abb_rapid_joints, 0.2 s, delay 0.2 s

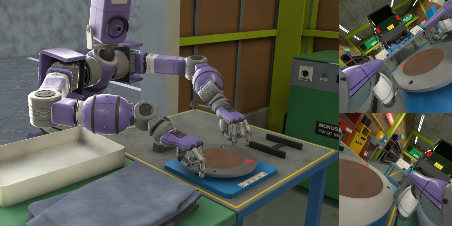R joints 118 59 -84 94 35 -44 60, 713 -297 37, 41 -2 -91, 91 -3 41, 0, tips 21 44 81, 16 55 127, 6 44 74, -11 73 122. L joints 128 19 -98 77 44 -35 56, 727 -56 39, 35 -20 -92, -80 45 -40, 0, tips 22 -44 80, 19 -39 121, 6 -44 75, -11 -71 121. Torso joints 231. Base. Camera 1135 -1159 505, -49 82 -30, 85 52 1
T_ROB_R: MoveAbsJ [117.9,58.9,-84.4,93.8,35.1,-44.0,59.8], vmax, fine, tool0;
T_ROB_R: g_MoveTo 0.0;
T_ROB_R: Set_thumb [20.9,44.2,80.6];
T_ROB_R: Set_index [16.0,55.0,126.5];
T_ROB_R: Set_middle [5.9,43.5,74.4];
T_ROB_R: Set_ring [-11.3,72.6,121.9];
T_ROB_L: MoveAbsJ [127.6,19.2,-97.5,77.0,44.3,-34.5,56.4], vmax, fine, tool0;
T_ROB_L: g_MoveTo 0.0;
T_ROB_L: Set_thumb [22.1,-43.9,80.3];
T_ROB_L: Set_index [18.9,-38.9,120.5];
T_ROB_L: Set_middle [5.8,-43.7,74.6];
T_ROB_L: Set_ring [-10.7,-71.1,121.2];
Set_torso [231.1];
Set_base [0.0,0.0,0.0];

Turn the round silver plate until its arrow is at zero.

T_ROB_R: MoveAbsJ [116.8,63.1,-83.9,102.9,32.5,-47.1,63.7], vmax, fine, tool0;
T_ROB_R: Set_index [17.2,47.9,124.9];
T_ROB_R: Set_middle [5.7,44.0,74.5];
T_ROB_R: Set_ring [-10.7,73.2,121.7];
T_ROB_L: MoveAbsJ [128.3,13.4,-99.5,65.2,52.4,-29.0,49.1], vmax, fine, tool0;
T_ROB_L: Set_thumb [22.6,-43.6,80.4];
T_ROB_L: Set_index [16.7,-48.4,124.7];
T_ROB_L: Set_middle [5.8,-43.7,74.5];
T_ROB_L: Set_ring [-10.6,-71.2,121.0];
Set_base [-0.1,0.0,0.0];
